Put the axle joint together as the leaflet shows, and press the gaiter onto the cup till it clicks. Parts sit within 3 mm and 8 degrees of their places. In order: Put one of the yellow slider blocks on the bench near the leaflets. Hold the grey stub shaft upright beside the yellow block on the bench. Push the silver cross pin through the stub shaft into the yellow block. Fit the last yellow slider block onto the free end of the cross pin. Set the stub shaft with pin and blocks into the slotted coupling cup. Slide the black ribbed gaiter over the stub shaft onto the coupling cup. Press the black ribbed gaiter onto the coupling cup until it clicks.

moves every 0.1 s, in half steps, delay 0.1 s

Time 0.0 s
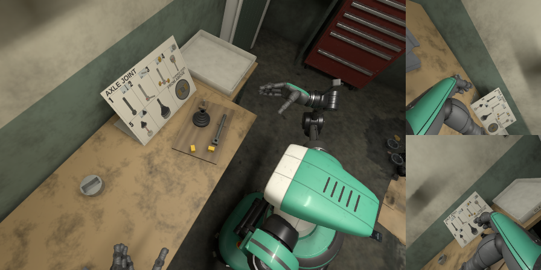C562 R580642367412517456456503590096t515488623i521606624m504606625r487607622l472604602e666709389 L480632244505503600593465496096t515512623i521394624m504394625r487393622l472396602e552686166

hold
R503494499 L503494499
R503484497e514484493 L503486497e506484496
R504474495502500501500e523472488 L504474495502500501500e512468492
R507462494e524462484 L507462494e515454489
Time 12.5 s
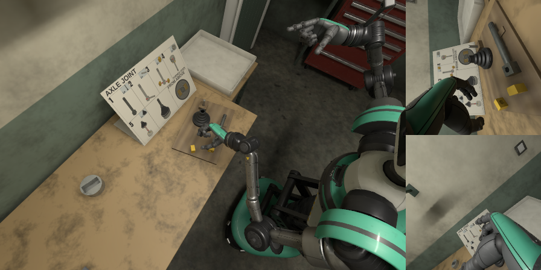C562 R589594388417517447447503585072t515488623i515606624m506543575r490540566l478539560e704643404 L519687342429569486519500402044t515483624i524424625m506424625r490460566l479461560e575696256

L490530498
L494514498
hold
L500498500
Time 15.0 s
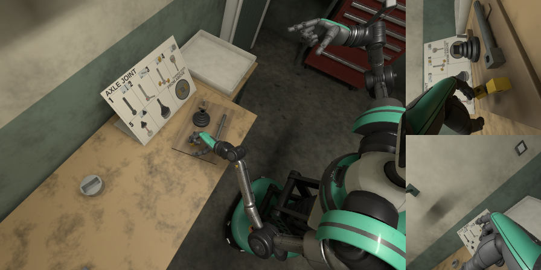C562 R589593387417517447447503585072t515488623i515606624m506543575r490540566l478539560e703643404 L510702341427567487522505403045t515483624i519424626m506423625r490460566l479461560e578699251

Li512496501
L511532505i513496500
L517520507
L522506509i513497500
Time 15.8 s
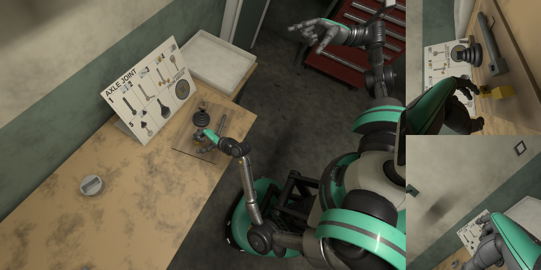C562 R589594388417517447447503585072t515488623i515606624m506543575r490540566l478539560e704643404 L515698343429569485522502402045t515483624i533422626m506423625r490460566l479461560e578699253

L513482540497494501500i496500500e472474534
L511490540499494502500i491502500e474476530
L508496523500496500500i492503500e488486519
L501498507i495502499
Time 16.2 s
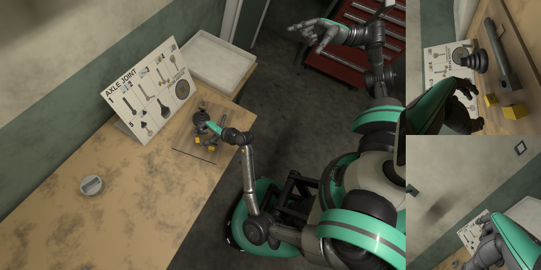C562 R589594388417517447447503585072t515488623i515606624m506543575r490540566l478539560e704643404 L517695350430568481526500403045t515483624i527422626m506423625r490460566l479461560e573694260

hold
Li499500500
L503504499500502500500
L506518502500508500500
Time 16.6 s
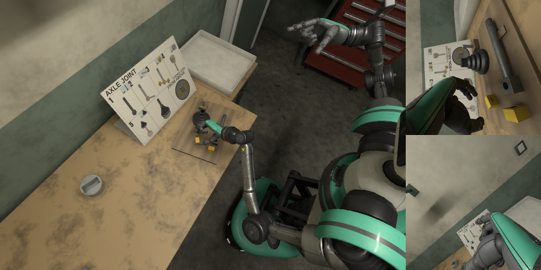C562 R589594388417517447447503585072t515488623i515606624m506543575r490540566l478539560e704643404 L517695350430569481526500404045t515483624i524424625m506423625r490460566l479461560e573694261

L507532503501514498500
L502536501501512498500
L496534498500508500500
L492532499
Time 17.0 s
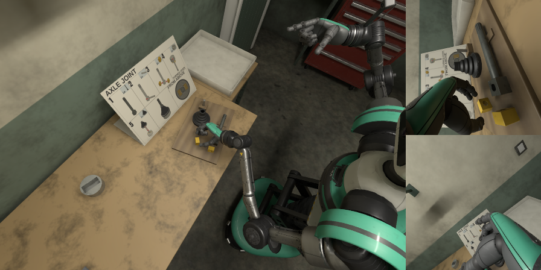C562 R589594388417517447447503585072t515488623i515606624m506543575r490540566l478539560e704643404 L518702351429569487519500402045t515483624i524424625m506423625r490460566l479461560e574695258

L490526498
L494516499
hold
hold
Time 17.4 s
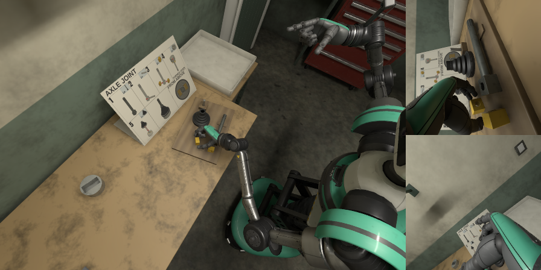C562 R589594388417517447447503585072t515488623i515606624m506543575r490540566l478539560e704643404 L516706351429569487518500402045t515483624i524424625m506423625r490460566l479461560e574696256

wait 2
Lt500497500i500504500m500503500
Lt500496500i500505500m500505500
Lt500496500i500505500m500505500
Lt500496500i500505500m500505500
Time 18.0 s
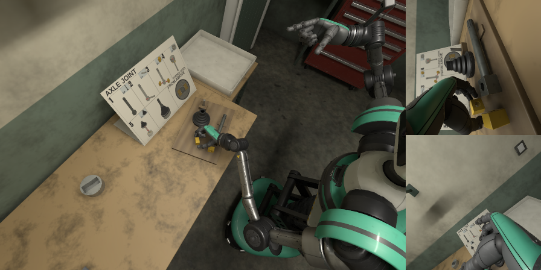C562 R589594388417517447447503585072t515488623i515606624m506543575r490540566l478539560e704643404 L516706351429569487517500402039t515481624i524427625m506426625r490460566l479461560e574696256

Lt500497500i500505500m500505500
Lt500497500i500505500m500505500
Lt500497500i500505500m500505500
Lt500497500i500505500m500505500
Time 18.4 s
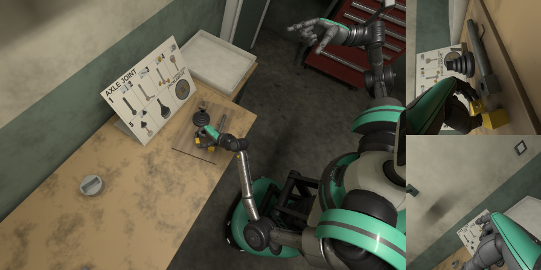C562 R589594388417517447447503585072t515488623i515606624m506543575r490540566l478539560e704643404 L516706351429569487517500402028t515477624i524434626m506433625r490460566l479461560e574696256

Lt500501500i500506500m500505500
Lt500497499i500502499m500501499
Lt500490498i499503498m500502498r500500498l500500498
Lt501484497i499504498m500504498r500500497l501500497
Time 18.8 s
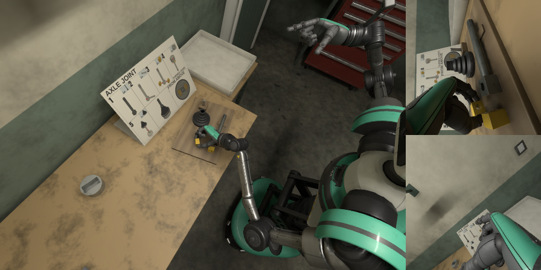C562 R589594388417517447447503585072t515488623i515606624m506543575r490540566l478539560e704643404 L516706351429569487517500402025t515477624i524437625m506436625r490460566l479461560e574696256

Lt501485497i499506498
Li499507498m499507498r500500497l501499497
Lr500500497
Lr500500497l500500498
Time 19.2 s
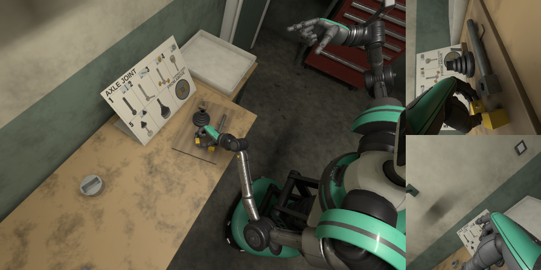C562 R589594388417517447447503585072t515488623i515606624m506543575r490540566l478539560e704643404 L516706351429569487517500402023t515475624i524436625m506436625r490460562l479460556e574696256

Lr500500497l500500498
L500494500
L500474500r500499497l500499498
L493458497
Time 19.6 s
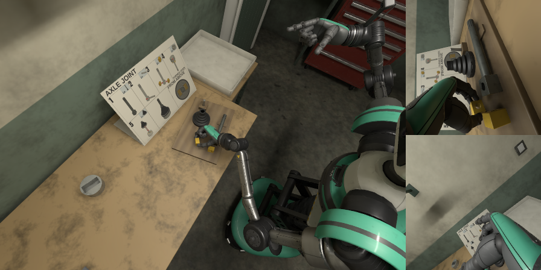C562 R589594388417517447447503585072t515488623i515606624m506543575r490540566l478539560e704643404 L516705351429569487517500402023t515475624i524436625m506436625r491460559l479460554e574696256

L470460485500496500500
L443472471500492500500r499499499l500499498
L416488457500486500500
L398498450500484500500
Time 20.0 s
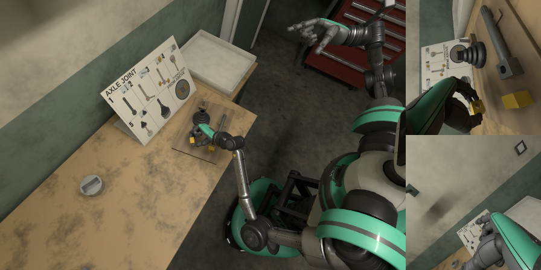C562 R589594388417517447447503585072t515488623i515606624m506543575r490540566l478539560e704643404 L508698347429569485521500402023t515475624i524436625m506436625r490458557l478459551e570693256

L390502446500482500500r500499499
L390502446500482500500
L391502445502482501500
L391502445502484501500
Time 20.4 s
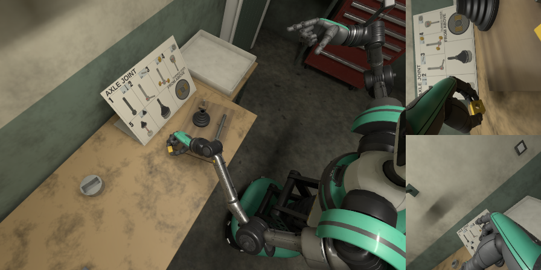C562 R589594388417517447447503585072t515488623i515606624m506543575r490540566l478539560e704643404 L484698335432569475535500406023t515475624i524436625m506436625r490457556l478458551e565689254

L392502447500484500500
L398504450499484502500
L416508457501486503500
L437518469501490503500
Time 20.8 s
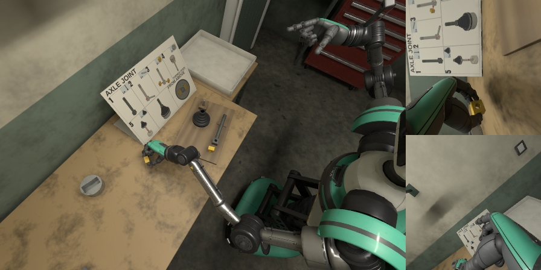C562 R589594388417517447447503585072t515488623i515606624m506543575r490540566l478539560e704643404 L462699323436569467546500411023t515475624i524436625m506436625r490457556l478458551e558682256

L468530484
L491534496500498500500
L500522500
L501506503
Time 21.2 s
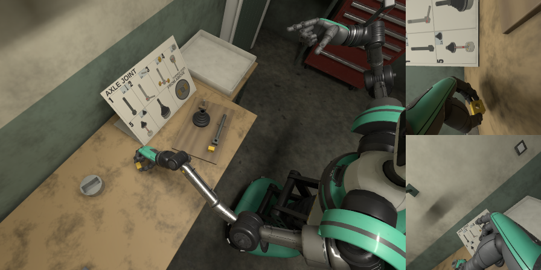C562 R589594388417517447447503585072t515488623i515606624m506543575r490540566l478539560e704643404 L455706320437570465549500413023t515475624i524436625m506436625r490457556l478458551e557679257

hold
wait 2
L500500500
L500508500
L497516503500498500500
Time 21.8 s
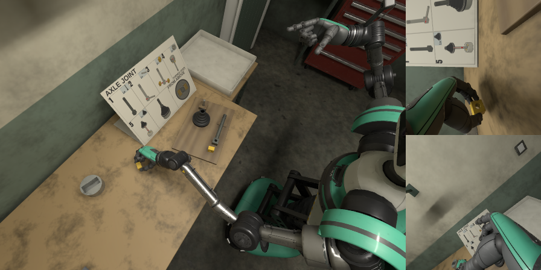C562 R589594388417517447447503585072t515488623i515606624m506543575r490540566l478539560e704643404 L455706320437569465549501413023t515475624i524436625m506436625r490457556l478458551e557679258

L496518505500496500500
L496516505
L499510502
hold
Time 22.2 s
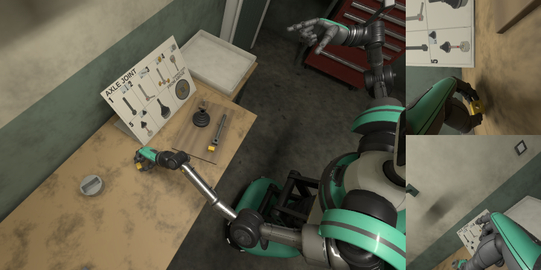C562 R589594388417517447447503585072t515488623i515606624m506543575r490540566l478539560e704643404 L454709321438569464551501414023t515475624i524437625m506436625r490457556l478458551e557679260

L501506498500498500500
hold
L501504498500500500500
hold
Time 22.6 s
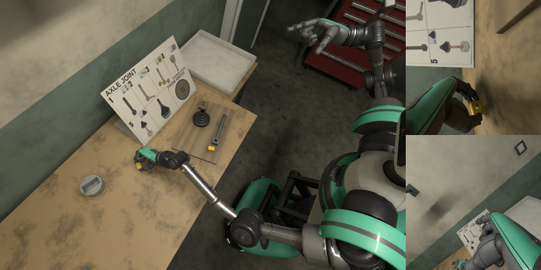C562 R589594388417517447447503585072t515488623i515606624m506543575r490540566l478539560e704643404 L455709321437569464551501414023t514475624i524437625m506436625r490457556l478458551e557679260

hold
hold
Lt503486496e488488486
Le478476475
Le474472474
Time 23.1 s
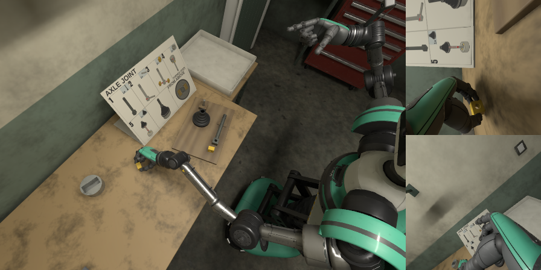C562 R589594388417517447447503585072t515488623i515606624m506543575r490540566l478539560e704643404 L455709321437569464551501414023t515475624i524437625m506436625r490457556l478458551e557678259

Le475472476
Le476470479
Le479468482
L499506497e480466485
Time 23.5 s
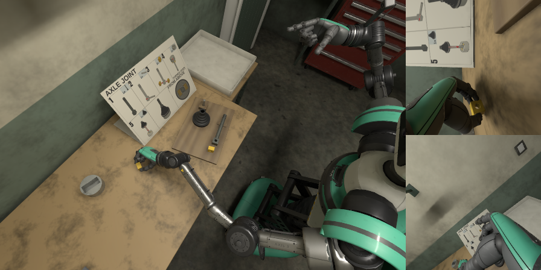C562 R589594388417517447447503585072t515488623i515606624m506543575r490540566l478539560e704643404 L455709321437569464551501414023t515475624i524437625m506436625r490457556l478458551e551672254

Le481464488
Le482464490
Le483464493
Le485464496
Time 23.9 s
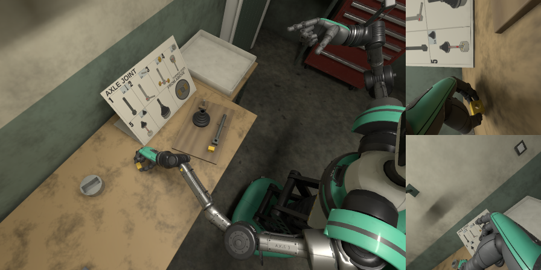C562 R589594388417517447447503585072t515488623i515606624m506543575r490540566l478539560e704643404 L455709321437569464551502414023t515475624i524437625m506436625r490457556l478458551e547664251

L500506496e486470496
Le492484499
hold
hold
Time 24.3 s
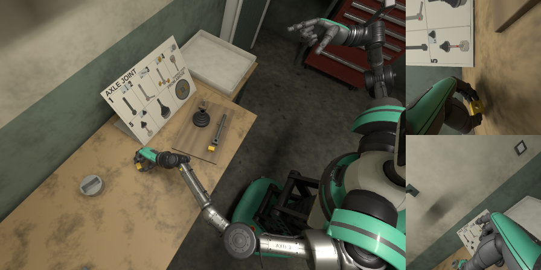C562 R589594388417517447447503585072t515488623i515606624m506543575r490540566l478539560e704643404 L455709321437569464551502414023t515475624i524437625m506436625r490457556l478458551e545658250

Lt503488498i499506499m500506498
Lt501495499i500502499m500503499
Lt500501500i500499500m500499500
hold
Lt500501500i500498500m500498500
Lt500502500i500497500m500498500
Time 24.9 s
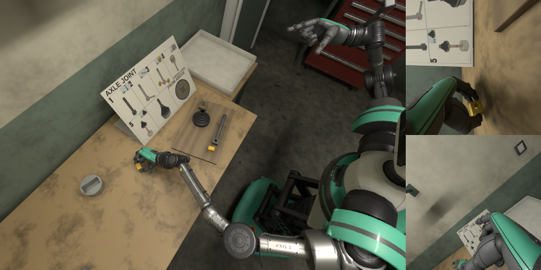C562 R589594388417517447447503585072t515488623i515606624m506543575r490540566l478539560e704643404 L455710321437569464551502414026t514476624i523436625m506435625r490457556l478458551e545658250

L500502500t500504500i500494500m500495500
Lt501507500i500488500m500491500r500502503l500501501
Lt501505501i501487501r500502506l500502505
Lt501501501i501489501l500501504
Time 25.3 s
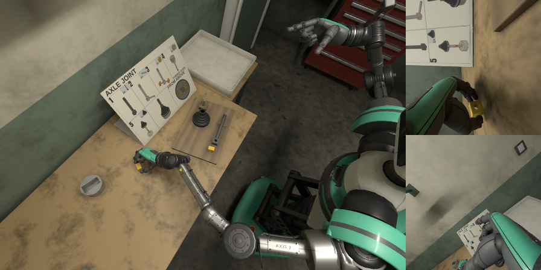C562 R589594388417517447447503585072t515488623i515606624m506543575r490540566l478539560e704643404 L455710320437569464551502414036t514481624i523431625m506429625r490458557l478459551e545658250

Lt500499500i501492500l501501506
Li501494500r500500502
Li501497500r500500502l501501504
Li501499501r500500502l500500502
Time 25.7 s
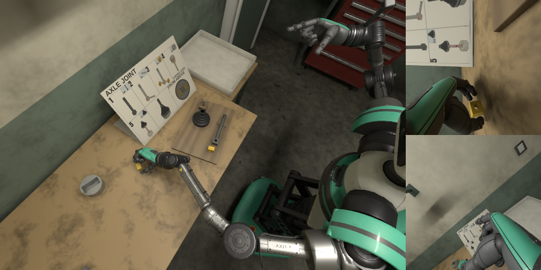C562 R589594388417517447447503585072t515488623i515606624m506543575r490540566l478539560e704643404 L455710321437569464551502414044t515482624i523421625m506425625r490460562l479461558e545658250

L500500500r500500502
L500484500i501500501r500500502
L500462500i501501500
L513450510502496496500i500503500
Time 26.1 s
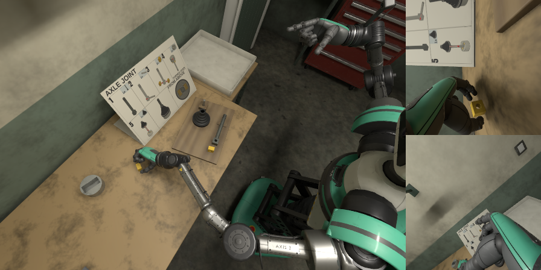C562 R589594388417517447447503585072t515488623i515606624m506543575r490540566l478539560e704643404 L455708321437569464551501414044t515482624i524421626m506425625r490460565l479461560e545658249

L534452521504492495500i499503499
L562464538508486492500i499503500
L585478551511480489500
L598484561514478488500e503500529
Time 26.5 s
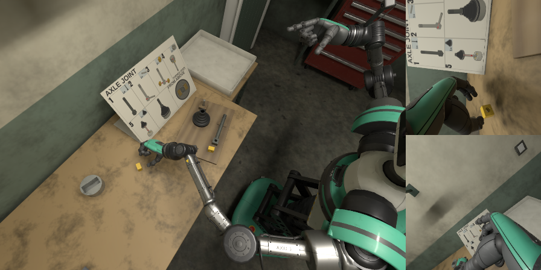C562 R589594388417517447447503585072t515488623i515606624m506543575r490540566l478539560e704643404 L465699326443574463557503418042t515482624i524424625m506425625r490460566l479461560e544655249

L601486563514476487500
L604486562514476487500
L604486562514476487500
L602486561514476488500
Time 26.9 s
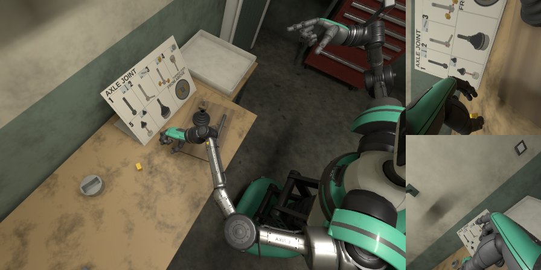C562 R589594388417517447447503585072t515488623i515606624m506543575r490540566l478539560e704643404 L487696340457583464571506430042t515482624i523425626m506425625r490460566l479461560e545656256

L602486561514476488500e518502560
L604486562514476487500e521500563
L602484561514476487500e526502566
L602488561514476487500e532506568
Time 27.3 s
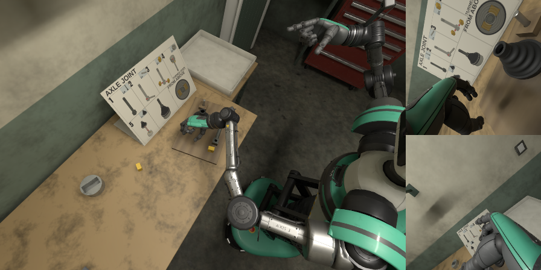C562 R589594388417517447447503585072t515488623i515606624m506543575r490540566l478539560e704643404 L510694354471590467583506444042t515482624i523425626m506425625r490460566l479461560e549657269

L602486561514478488500e536502568
L599486558514478488500e539502567
L596486556514478488500e542500564
L581498545513482490500e537500551
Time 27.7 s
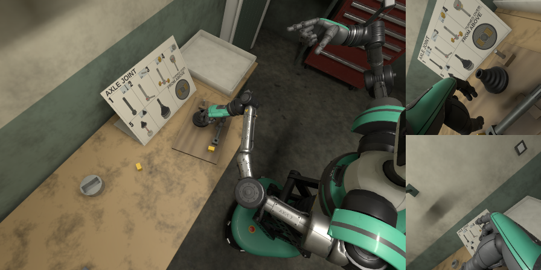C562 R589594388417517447447503585072t515488623i515606624m506543575r490540566l478539560e704643404 L532691367485595474592504460042t515482624i523425626m506425625r490460566l479461560e556658283

L561510535509486493500e524490534
L534526517504492495500e509490515
L510536502e498494499
L499526497e494498493
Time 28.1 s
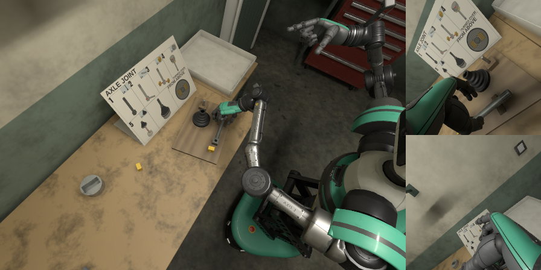C562 R589594388417517447447503585072t515488623i515606624m506543575r490540566l478539560e704643404 L544695373491597478595501468042t515482624i523425626m506425625r490460566l479461560e562657291

L499510497e497500497
Le499500497
hold
hold
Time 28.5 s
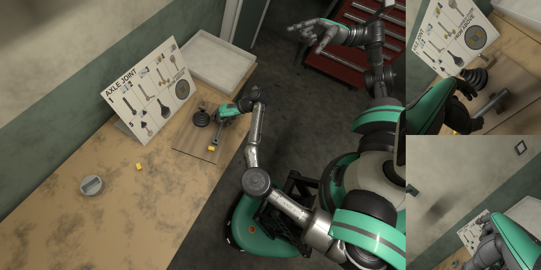C562 R589594388417517447447503585072t515488623i515606624m506543575r490540566l478539560e704643404 L544697373491597478595501468042t515482624i523425626m506425625r490460566l479461560e561657290

L500512500501500498500
L502526501503500499500
L503532499
L501528498
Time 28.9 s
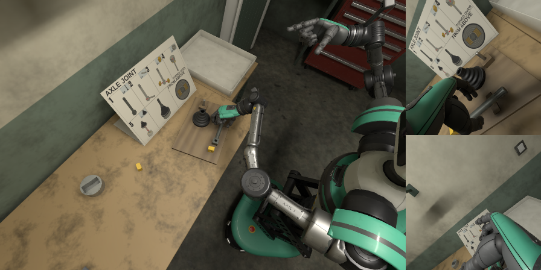C562 R589594388417517447447503585072t515488623i515606624m506543575r490540566l478539560e704643404 L544701373492597479595501468042t515482624i523425626m506425625r490460566l479461560e562658290

L499526497
L499524497
L501516498
L501506498
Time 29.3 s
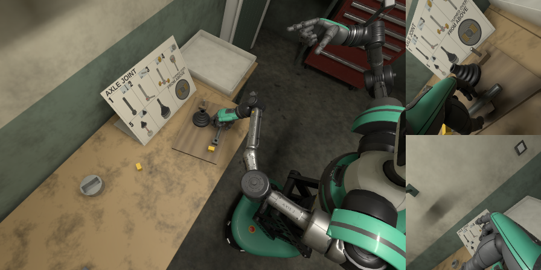C562 R589594388417517447447503585072t515488623i515606624m506543575r490540566l478539560e704643404 L544706373492597479595501468042t515482624i523425626m506425625r490460566l479461560e562661289

hold
hold
Lt500499500i500503500m500502500
Lt500496500i500506500m500505500
Li500506500
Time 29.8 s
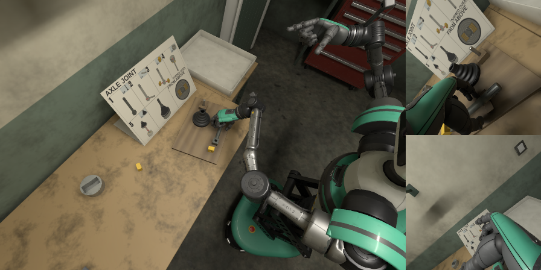C562 R589594388417517447447503585072t515488623i515606624m506543575r490540566l478539560e704643404 L544707373492597479595501468040t515481624i523427626m506426625r490460566l479461560e562661289

Lt500496500i500506500m500505500
Lt500496500i500506500m500505500
Li500506500m500505500
Lt500496500i500506500m500505500
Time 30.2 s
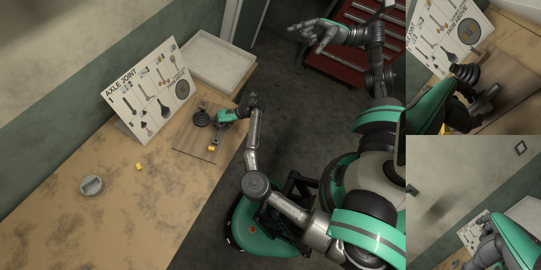C562 R589594388417517447447503585072t515488623i515606624m506543575r490540566l478539560e704643404 L544707373492597479595501468027t515476624i523435626m506433625r490460566l479461560e562661289

Lt500496500i500506500m500505500
Lt500496500i500502499m500505500
Lt500496500m500505500
Lt500496500m500505500
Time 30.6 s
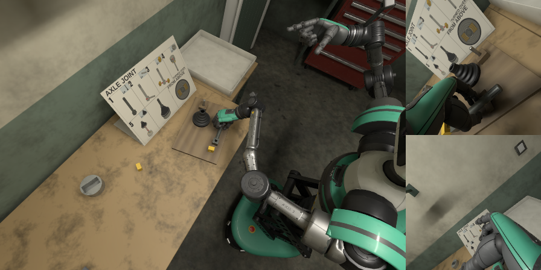C562 R589594388417517447447503585072t515488623i515606624m506543575r490540566l478539560e704643404 L544707373492597479595501468018t515472624i524439626m506438625r490460566l479461560e562661289

Lt500496500m501500500
Lt500494498i500502499m500503498
Lt501486495i499506498m500507496r500500498l500500498
Lt502479493i498510497m499512495r500500497l501500497
Lt502479493m499512495r500500497
Lr500500497l501499497
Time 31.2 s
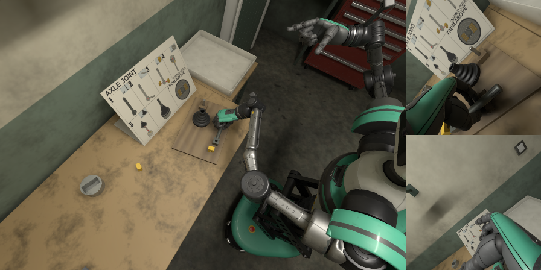C562 R589594388417517447447503585072t515488623i515606624m506543575r490540566l478539560e704643404 L544707373492597479595501468013t515468624i523441624m506440625r490460564l479461558e562661289

Li499509497r500500497
Lr500500497l500500498
L500498500501500498500r500500497l500500498
L499492497508500497500
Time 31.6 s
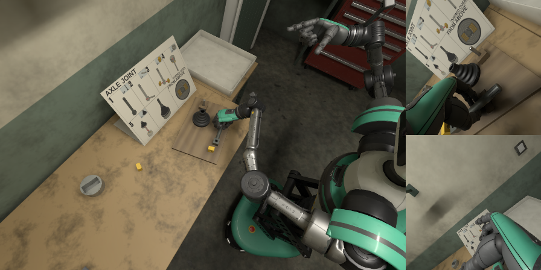C562 R589594388417517447447503585072t515488623i515606624m506543575r490540566l478539560e704643404 L544707373492597479595501468012t515468624i523441625m506441625r490460561l479460555e562661289

L500484496518500494500r500499498l500499498
L500472496528500490500
L499466493538500488500
L498464488541502485500r499499499l500499499e466516431
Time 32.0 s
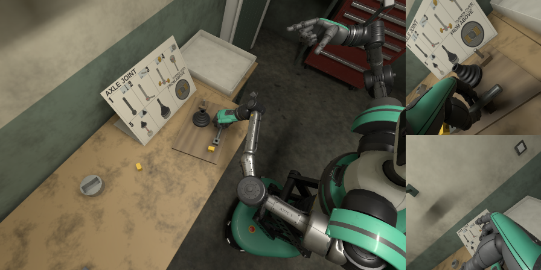C562 R589594388417517447447503585072t515488623i515606624m506543575r490540566l478539560e704643404 L544704373496600491595501468012t515468624i523441625m506441625r490459558l479459552e559663283

L500462485542504483500
L501466483540508482500
L502472481538512483500r500499499l500500499
L501474478538518483500
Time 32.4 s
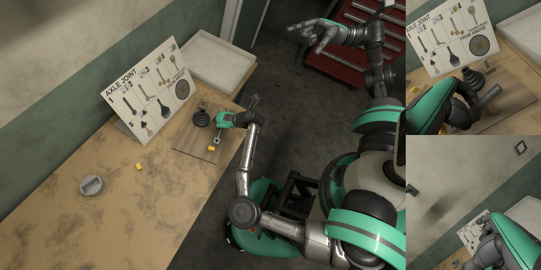C562 R589594388417517447447503585072t515488623i515606624m506543575r490540566l478539560e704643404 L544697371508597522594500465012t515468624i523441625m506441625r490458557l478458552e553668268

L501476477536522483500
L500480474534522482500
L498482473533522479500e499510421
L494486473533524479500e501504426
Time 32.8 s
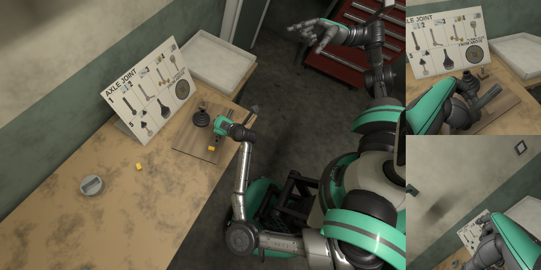C562 R589594388417517447447503585072t515488623i515606624m506543575r490540566l478539560e704643404 L545692367524586544587500451012t515468624i523441625m506441625r490457556l478458551e551673250

L490486472531524478500e505502433
L486490472530524476500e506500441
L484492471531522474500
L480492472529522473500
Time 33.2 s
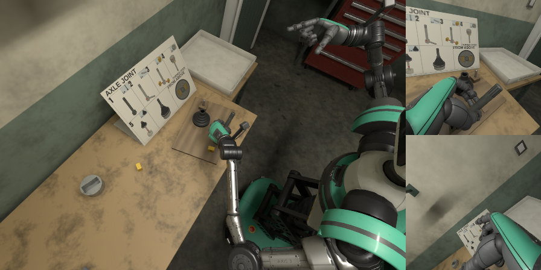C562 R589594388417517447447503585072t515488623i515606624m506543575r490540566l478539560e704643404 L544688361546569556577500436012t516468624i523441625m506441625r490457556l478458551e552673235

L474488474527522472500
L471480477525522472500
L474470480525524472500
L477454482523522473500
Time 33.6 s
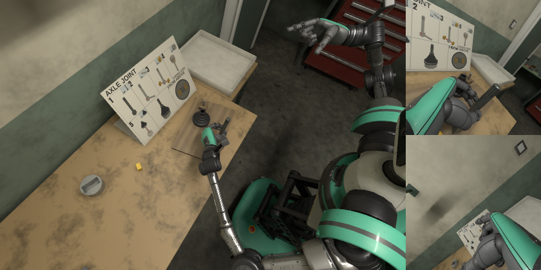C562 R589594388417517447447503585072t515488623i515606624m506543575r490540566l478539560e704643404 L540685355568546558565500424012t515468624i523441625m506441625r490457556l478458551e554676231

L483440484519518476500
L489438489513512486500
L497448497
L500466500
